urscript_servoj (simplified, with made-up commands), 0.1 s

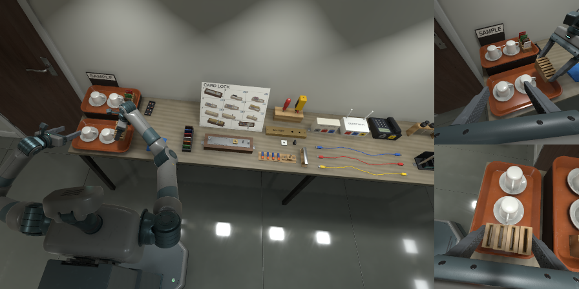R joints 61 -8 -45 63 -126 92 -38, 680 185 95, 0 42 -91, 100 0 0, 103. L joints 16 60 -1 135 53 -80 -149, 577 387 222, 74 -15 -66, -19 -98 0, 88. Torso joints 701. Base. Camera -106 -382 1427, 49 -2 -87, 7 -100 6
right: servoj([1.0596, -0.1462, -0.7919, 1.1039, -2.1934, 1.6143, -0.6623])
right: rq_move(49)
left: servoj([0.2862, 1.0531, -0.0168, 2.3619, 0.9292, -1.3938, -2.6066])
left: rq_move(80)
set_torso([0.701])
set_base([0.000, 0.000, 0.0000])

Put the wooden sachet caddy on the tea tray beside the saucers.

right: servoj([1.0182, -0.1386, -0.8172, 1.0746, -2.2069, 1.5526, -0.6966])
right: rq_move(69)
set_base([0.000, 0.000, 0.0001])
